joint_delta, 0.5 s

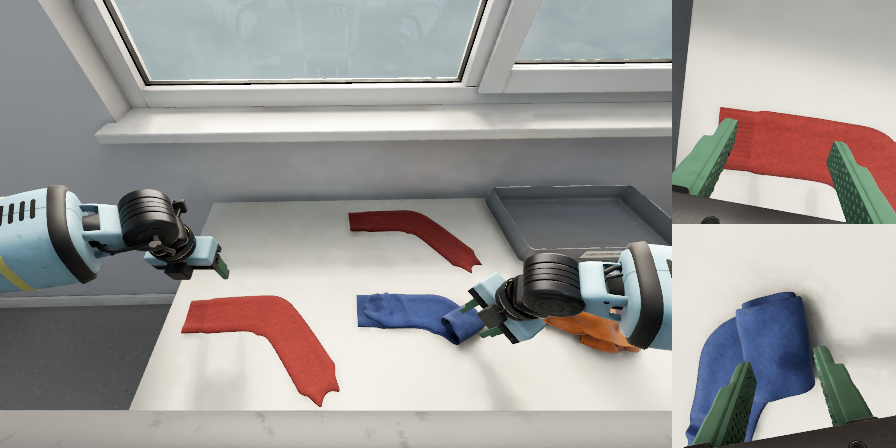R joints 104 65 -118 123 63 -56 -55, 383 -295 825, 15 9 -98, -85 -50 -17, 46. L joints 99 57 -99 113 -111 72 -120, 464 280 879, 17 0 -99, 0 -100 0, 70. Torso joints 463. Base. Head 0 48. Camera 156 0 1379, 67 0 -74, 0 -100 0

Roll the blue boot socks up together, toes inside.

R459502479487421564534500 L497498498498498498500500 T502 B500500500 E500500
